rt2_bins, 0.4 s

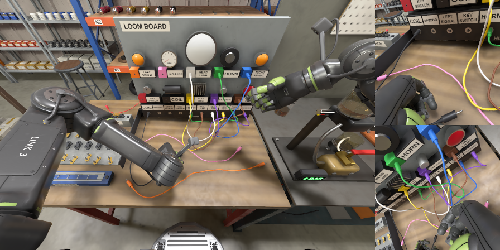R 434 -170 299, -4 95 -32, 60 -24 -76, 11, tips 17 28 106, 18 65 108, 6 43 75, -10 41 66, -22 39 60. L 396 42 26, 24 -31 -92, -78 -62 1, 11, tips 17 -28 106, 18 -65 108, 7 -43 74, -10 -41 66, -21 -39 60. Base. Head 0 47. Camera 102 -2 539, 68 0 -73, 0 -100 0

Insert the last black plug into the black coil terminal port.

0 151 76 155 136 146 107 225 128 128 128 128 128 128 128 128 128 128 128 128 128 128 128 128 127 123 128 128 128 225 128 128 128 128 128 128 128 128 128 128 128 128 128 128 128 128 128 128 128 128
